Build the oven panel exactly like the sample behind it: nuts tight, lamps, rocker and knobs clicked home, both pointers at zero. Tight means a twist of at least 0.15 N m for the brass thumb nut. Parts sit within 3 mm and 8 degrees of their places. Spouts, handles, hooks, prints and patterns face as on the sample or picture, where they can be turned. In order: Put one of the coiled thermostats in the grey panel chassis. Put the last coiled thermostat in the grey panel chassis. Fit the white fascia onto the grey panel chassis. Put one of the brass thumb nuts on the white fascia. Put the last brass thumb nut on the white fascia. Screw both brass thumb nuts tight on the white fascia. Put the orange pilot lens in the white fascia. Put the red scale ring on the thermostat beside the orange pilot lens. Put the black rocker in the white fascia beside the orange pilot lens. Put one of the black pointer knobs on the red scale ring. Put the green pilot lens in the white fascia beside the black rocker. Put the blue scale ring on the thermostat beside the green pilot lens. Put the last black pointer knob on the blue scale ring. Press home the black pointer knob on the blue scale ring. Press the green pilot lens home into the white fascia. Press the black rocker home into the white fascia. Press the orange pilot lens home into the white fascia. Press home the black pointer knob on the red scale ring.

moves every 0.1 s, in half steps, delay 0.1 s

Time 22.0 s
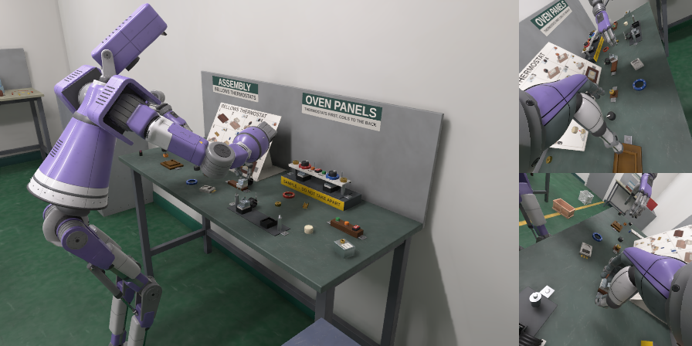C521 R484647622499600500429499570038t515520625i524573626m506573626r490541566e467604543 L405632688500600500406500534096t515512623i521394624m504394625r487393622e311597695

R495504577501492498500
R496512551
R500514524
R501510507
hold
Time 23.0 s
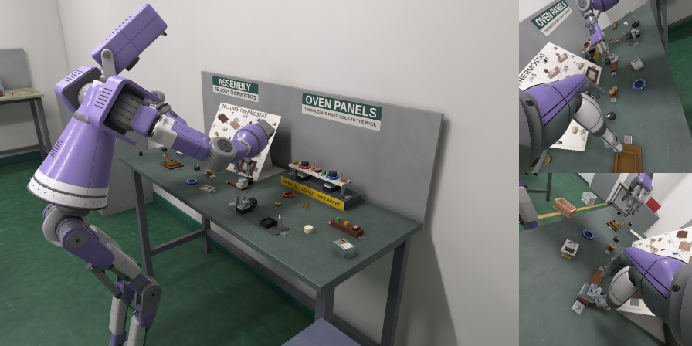C521 R483650636500600500426500567038t515520625i524573626m506573626r490541566e466605560 L405632688500600500406500534096t515512623i521394624m504394625r487393622e311597695

R499514497
R499526497
R499534497
R501536498
R500530500
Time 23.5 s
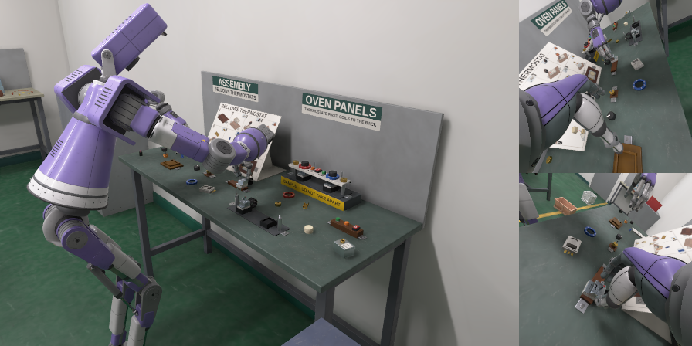C521 R483655635500600500426500567038t515520625i524573626m506573626r490541566e466606560 L405632688500600500406500534096t515512623i521394624m504394625r487393622e311597695

R500522500
R500516500
R500510500
hold
hold
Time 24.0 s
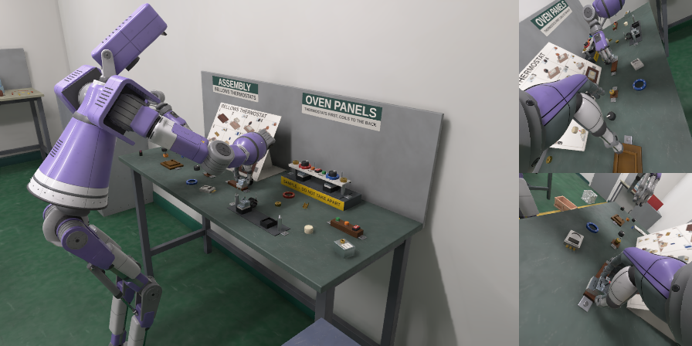C521 R483660636500600500426500567038t515520625i524573626m506573626r490541566e464608561 L405632688500600500406500534096t515512623i521394624m504394625r487393622e311597695

hold
Rt500506500i500493500m500495500
hold
Rt500506500i500493500m500494500
Rt500502500i500495500m500494500
Rt500505499i500496499m500498499
Rt501512497i499494498m500496498r500500498
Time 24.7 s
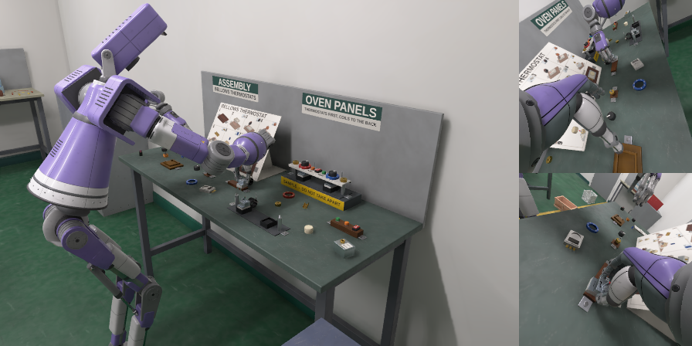C521 R483660636500600500426500567028t515524625i524567626m506568626r490541566e464608561 L405632688500600500406500534096t515512623i521394624m504394625r487393622e311597695

Rt501519495i499492497m500495497r500500497
Rt502519494i498491497m500493497
R500496500t502518495i498489497m499492497r500500497
R500486500r500500497
R501466498i499489497
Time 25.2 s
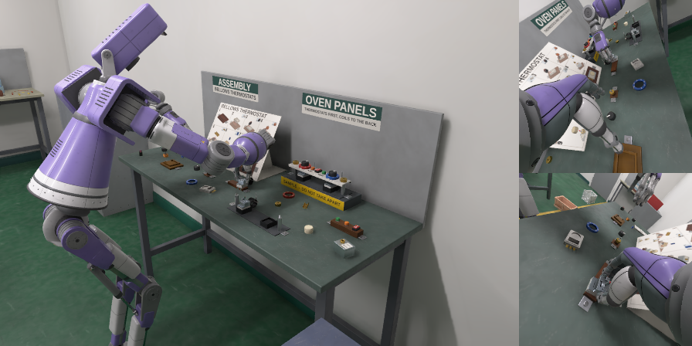C521 R483660636500600500426500567025t515527624i524566626m507567625r490541562e464608561 L405632688500600500406500534096t515512623i521394624m504394625r487393622e311597695

R503440495r500501497
R506424477
R517420448500502500500e519468449
R523442422499504502500r500501497e515472430
R529466403499504502500
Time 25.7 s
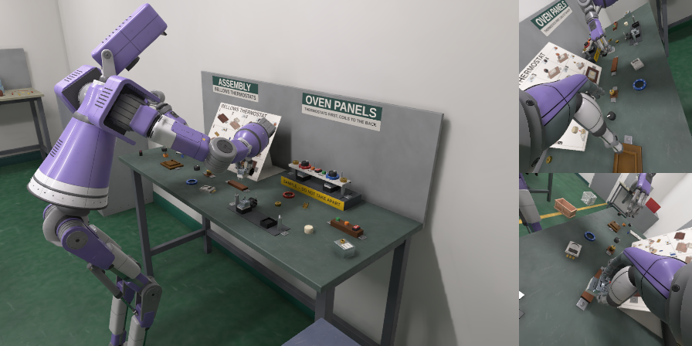C521 R485645631500600500426500568025t515526624i524566626m506567625r490542558e468603555 L405632689500600500406500534096t515512623i521394624m504394625r487393622e311597695

R531488395499504502500
R534496392500506500500
R533500394500506500500
R533500394500506500500
R532500392
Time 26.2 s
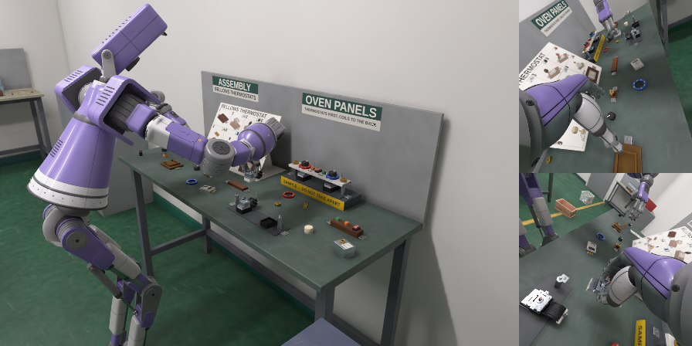C521 R493641605500600500430500571025t515526624i524566626m506567625r490542556e467599534 L405632688500600500406500534096t515512623i521394624m504394625r487393622e311597695

R532500392500504500500
R532500393497506501500
R533500394497506501500e486468449
R534500392500506500500
R532502393500504500500
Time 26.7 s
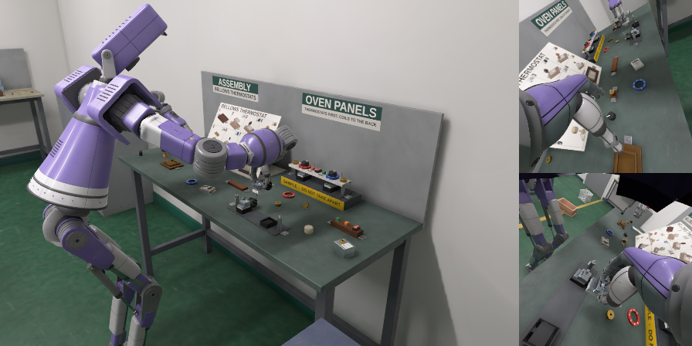C521 R502641577500600500433500574025t515526624i524566626m506567625r490542556e464593518 L405632688500600500406500534096t515512623i521394624m504394625r487393622e311597695

R528516405500504500500
R523540422498504499500
R515554449
R508550477
R503534495
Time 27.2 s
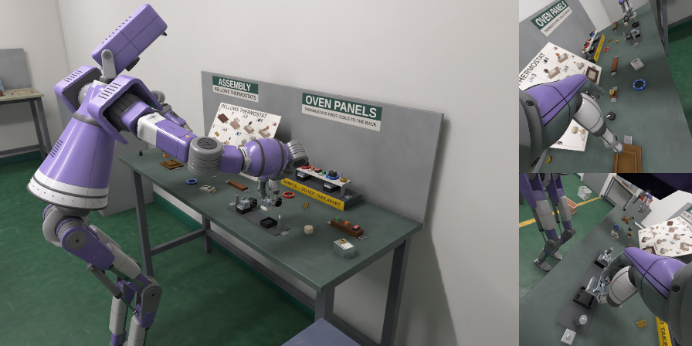C521 R509646556500600500436500577025t515526624i524566626m506567625r490542556e461590513 L405632688500600500406500534096t515512623i521394624m504394625r487393622e311597695

R499520502
R500508500
R500504500
hold
hold
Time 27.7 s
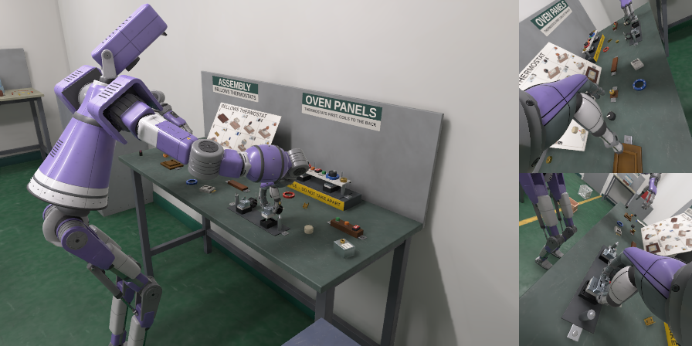C521 R509653555500600500436500577025t515526624i524566626m506567625r490542556e461592514 L405632688500600500406500534096t515512623i521394624m504394625r487393622e311597695

hold
hold
R499504502502502501500
R499510502504504502500
R499514502
R500516500
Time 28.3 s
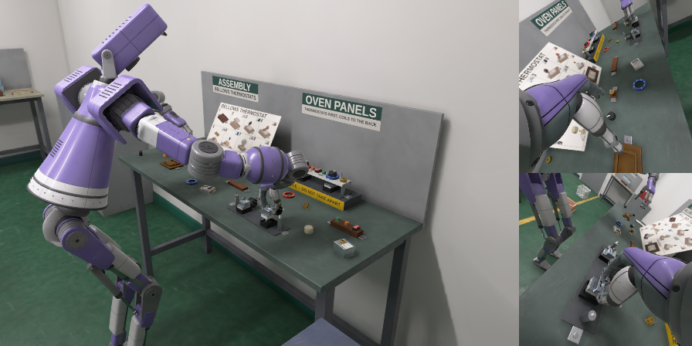C521 R509654555499600501437498578025t515526624i524566626m506567625r490542556e461593514 L405632688500600500406500534096t515512623i521394624m504394625r487393622e311597695

R500520500
R500520500
R500516500
R500510500
R500508500
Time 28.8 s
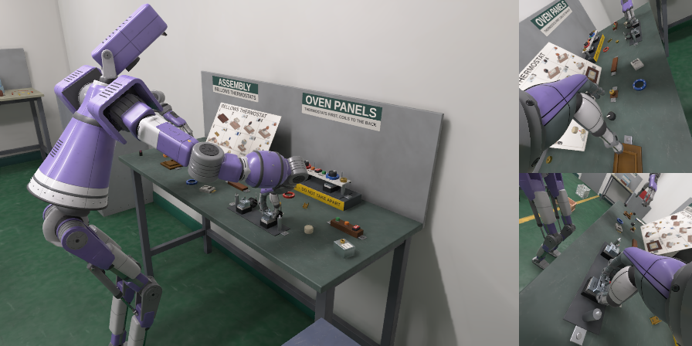C521 R509658555499600502437498578025t515526624i524566626m506567625r490542556e461595516 L405632688500600500406500534096t515512623i521394624m504394625r487393622e311597695

hold
hold
R500500500
hold
hold
Rt501509498i499494499m500496499
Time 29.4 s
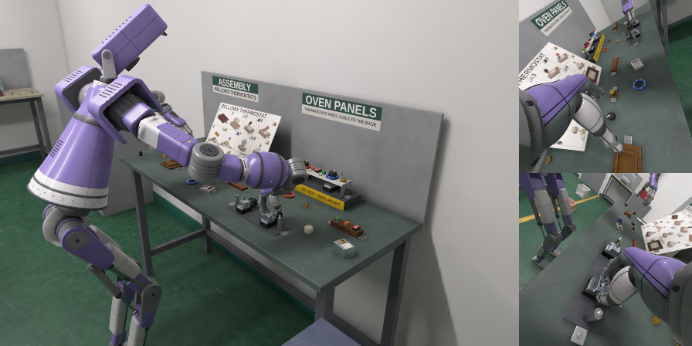C521 R509659555499600502437498578025t515526624i524566626m506567625r490542556e461596516 L405632688500600500406500534096t515512623i521394624m504394625r487393622e311597695

Rt500499500i500499500m500499500
Ri500501500m500501500
Rt500499500i500502500m500502500
Rt500499500i500503500m500503500
Rt500498500i500503500m500503500
Rt500496500i500505500m500504500r500499504
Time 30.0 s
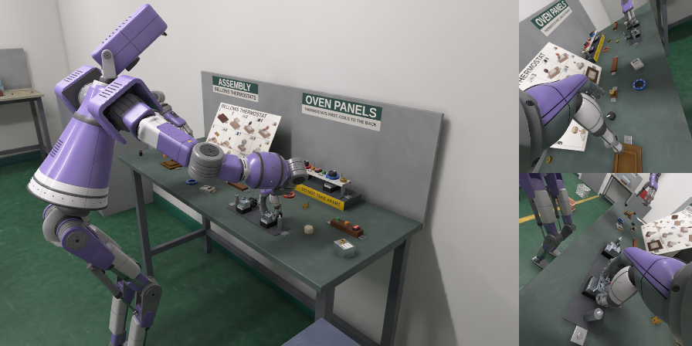C521 R509659555499600502437498578031t515524624i524569626m506570625r490542556e461596516 L405632688500600500406500534096t515512623i521394624m504394625r487393622e311597695

Rt500497500r500499505
Rr500499505
Rr500499506
R500496500r500499505
R500488500i500499499
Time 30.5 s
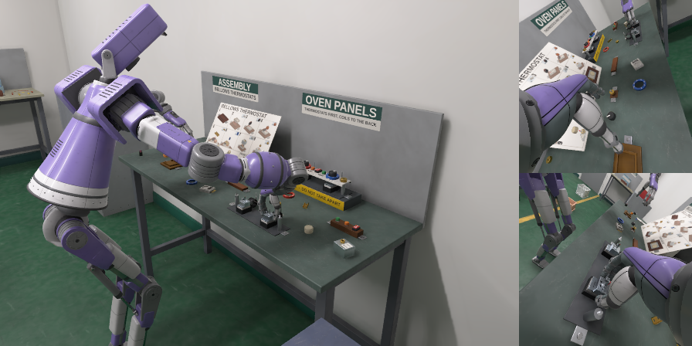C521 R509659555499600501437498578038t515521624i524574626m506573625r490541563e461596516 L405632688500600500406500534096t515512623i521394624m504394625r487393622e311597695

R500474500r500500502
R500460500
R500452500
R500456500
R500464500
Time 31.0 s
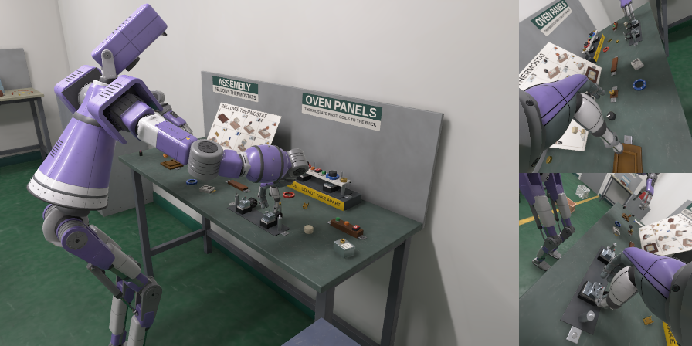C521 R509651555499600501437499578037t515521624i524573625m506573625r490540566e461593514 L405632688500600500406500534096t515512623i521394624m504394625r487393622e311597695

R500480500
R500492500
hold
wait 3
Li501500500r500508501
Li502500500m501500500r500538496
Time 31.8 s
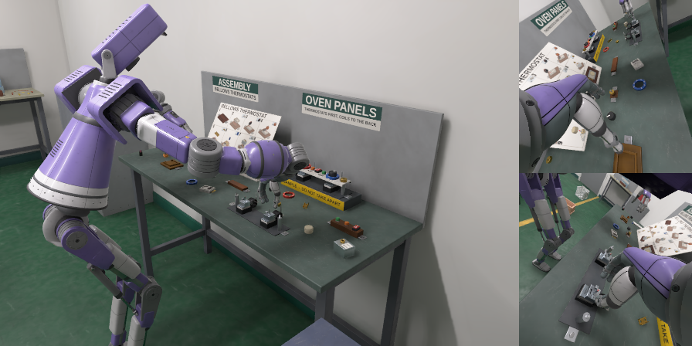C521 R509647555499600501437498578037t515521624i524573625m506573625r490540566e461591512 L405632688500600500406500534096t515512623i521394624m504394625r487393622e311597695

Lm502500500r502563471
Li502500500r502555450
Lr503529453
Lr501506471
Lr500500490
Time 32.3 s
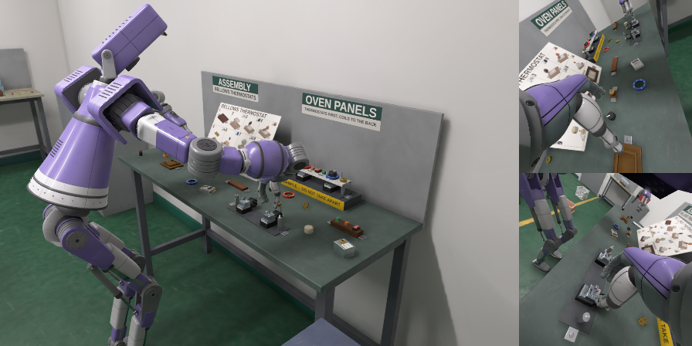C521 R509647555499600501437498578037t515521624i524573625m506573625r490540566e461591512 L405632688500600500406500534096t515512623i523395624m506394625r489459585e311597695

Lr500499495
B501501500
B504505500
B508511500
B512517500
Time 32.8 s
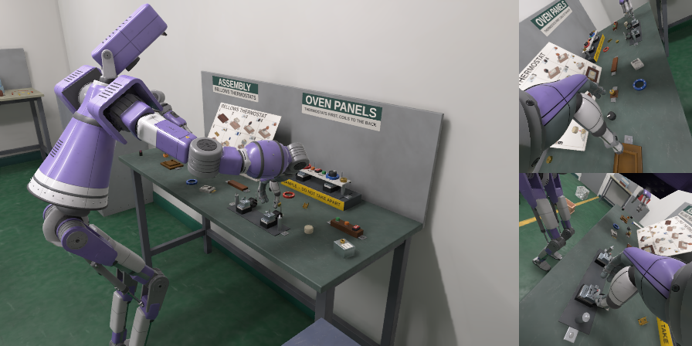C521 R509647555499600502437498578037t515521624i524573625m506573625r490540566e461591513 L405632689500600500406500534096t515512623i524395624m506394625r490460566e311597695

B517522500
B521527500
R501500503 B524531500
B525535500
B527536501
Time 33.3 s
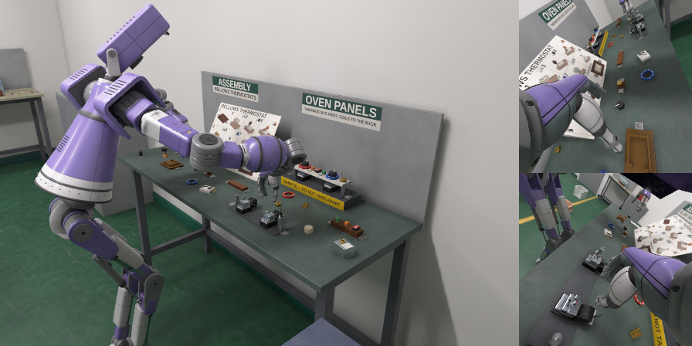C521 R509647570499600502437498578037t515521624i524573625m506573625r490540566e460591528 L405632704500600500406500534096t515512623i524395624m506394625r490460566e310597710

B528538501
B529538500
B528538500
B528537500
B525534500
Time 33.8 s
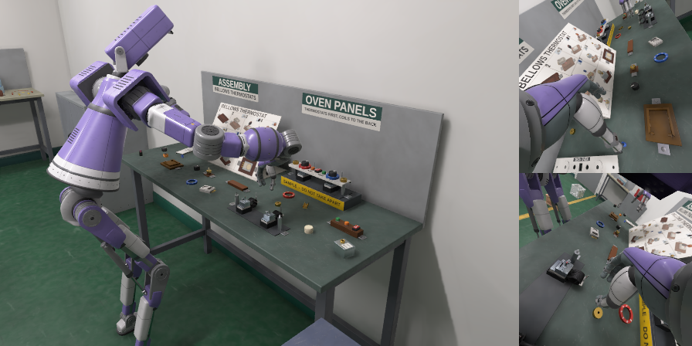C521 R507647592499600502437498578037t515521624i524573625m506573625r490540566e459591552 L403632726500600500406500534096t515512623i524395624m506394625r490460566e309597734

B523530500
B520526500
B517522500
B513517500
B508511500
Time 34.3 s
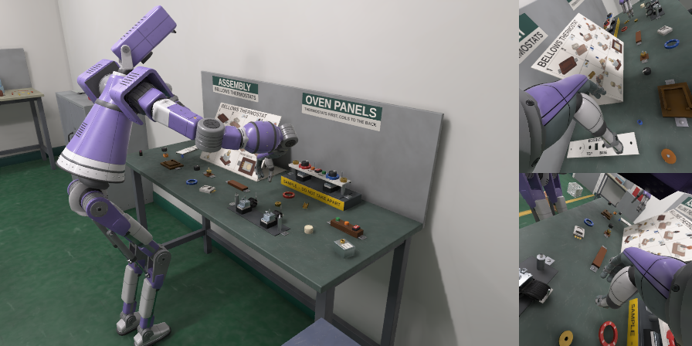C521 R506647614499600501437498578037t515521624i524573625m506573625r490540566e458591571 L402632747500600500406500534096t515512623i524395624m506394625r490460566e308597753

B503505500
hold
hold
hold
hold
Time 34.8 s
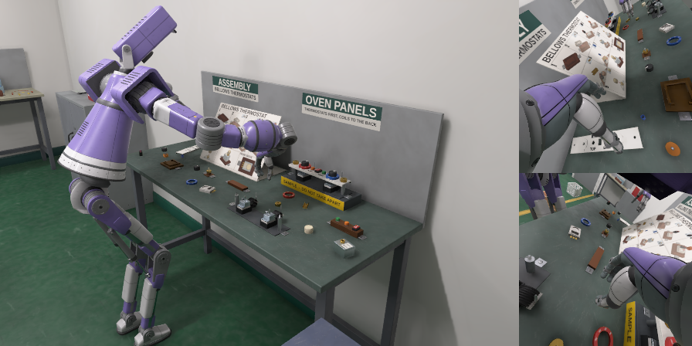C521 R506647617499600502437498578037t515521624i524573625m506573625r490540566e458591575 L402632750500600500406500534096t515512623i524395624m506394625r490460566e308597756

hold
hold
L504512511500504500500t500498500i500504501m500502500
L511526525500508500500t500493501i500510501m500507500
L521548545500514500500t500489501i500514501m500512500
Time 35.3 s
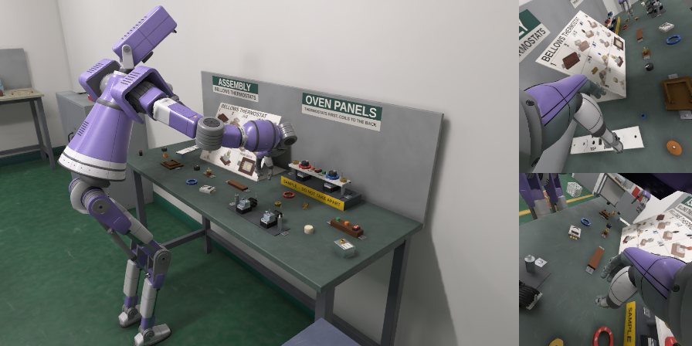C521 R506647617499600502437498578037t515521624i524573625m506573625r490540566e458591575 L402633752500600500406500535096t515511623i524397625m506395625r490460566e308598756

L529566562500518500500t500485501i500512500m500512500
L532578570500522500500t500487500i500509500m500512500
L534576571502522501500t500495500i500504500m500505500
L533574568502522501500t500496500i500503500m500505500
L529566562503520499500t500495500i500501500m500501500
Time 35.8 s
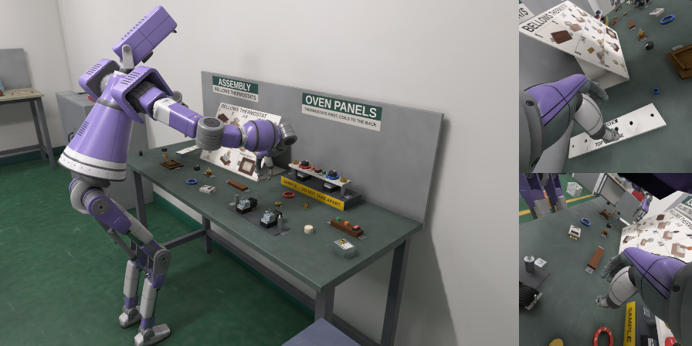C521 R506647617499600501437498578037t515521624i524573625m506573625r490540566e458591575 L409649766500600499413500549068t515494624i524412626m506410625r490460566e321606756

L520550547503514499500t500489500i500503500m500503500r500500499
L513534530502510501500t500499500i500501500m500501500r500501500
L508520517m500502500
L505508509t500505500i500499500r500500501
hold
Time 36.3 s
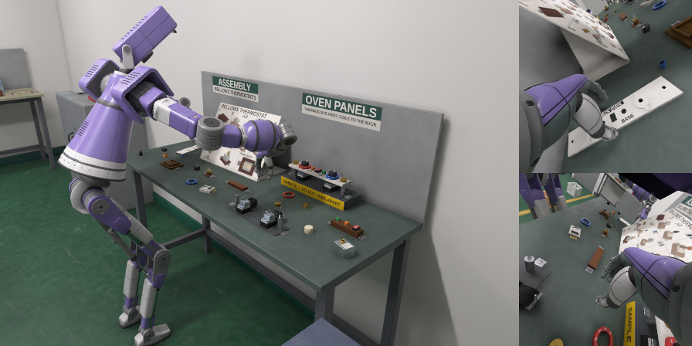C521 R506647617499600501437498578037t515521624i524573625m506573625r490540566e458591575 L413661777500600500420500560062t515491624i524415626m506413625r490460566e335609755

L499500502
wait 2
L500506500
L498516499
L499524497
L499528497
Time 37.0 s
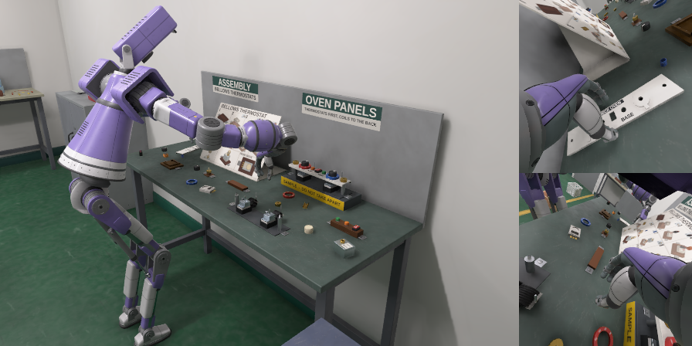C521 R506647617499600501437498578037t515521624i524573625m506573625r490540566e458591575 L413662777500600500420500559063t515492624i524414626m506414625r490460566e335609755

L501524498
L500518500
L500510500
L499510502500500500500
hold
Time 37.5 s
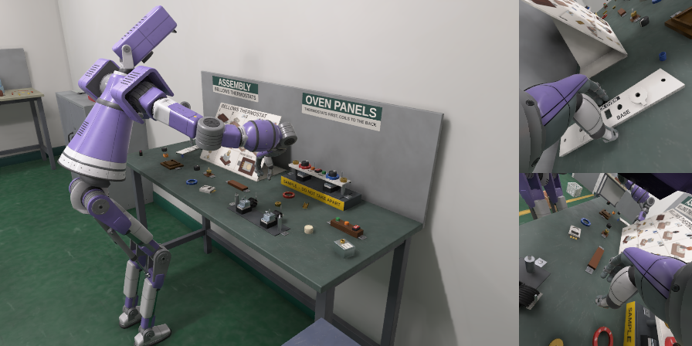C521 R506647617499600502437498578037t515521624i524573625m506573625r490540566e458591575 L413667777500600500420500559063t515492624i524414626m506414625r490460566e336611754

Lm500499501
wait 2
L498506499t499494500i500505500m500505500
L498502499t499488500i500511500m500511500
Lt500494500i500502500m500502500r500500499
Lt501487499i499505500m500506499r500500497
Lt502480497i499507499m500508498
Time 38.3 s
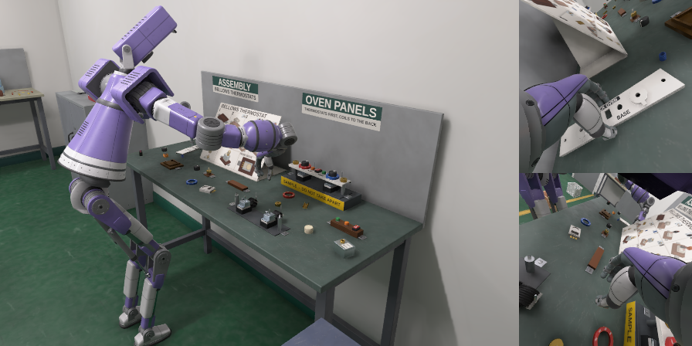C521 R506647617499600501437498578037t515521624i524573625m506573625r490540566e458591575 L413666777500600500420500559051t515487624i524421626m506421625r490460566e336611754

Lt502480497i499509499r500500497
Lt501481497i499511499m500511498r500500497
Li499512499m500512498
Lt501480497r500500497
Lt501480496r500499497
